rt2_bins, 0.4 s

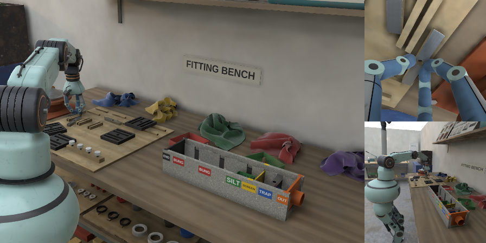R 515 473 24, 0 0 -100, -3 100 0, 7, tips 0 -24 146, 4 2 147, -5 2 147. Base. Camera -472 -834 616, 76 54 -37, 59 -81 2

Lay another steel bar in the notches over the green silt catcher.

0 126 113 155 128 128 128 208 128 128 128 128 128 128 128 128 128 128 128 128
